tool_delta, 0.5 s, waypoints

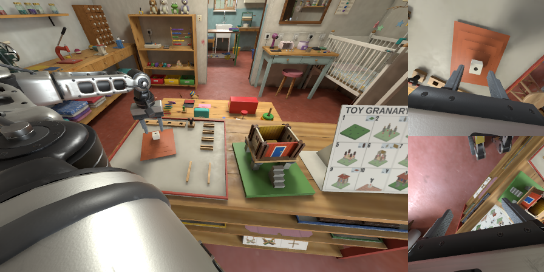R 362 95 -7, 0 100 0, -73 0 69, 110. L -216 380 451, 0 100 -1, -97 -1 -25, 53. Base. Head 43 43. Camera 480, 0 68 73, 100 0 0

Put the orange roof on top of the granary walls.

R500500500 L499500534501499500500 B500500500 E500500
